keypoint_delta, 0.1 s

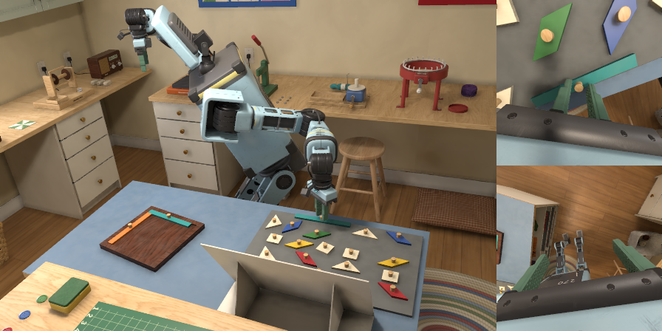R -505 524 1954, 0 100 0, -11 0 99, 110. L 187 932 1300, 0 100 0, -48 0 88, 26. Base. Camera 971, -4 48 88, 100 8 0

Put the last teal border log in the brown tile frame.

R500500500 L500507500
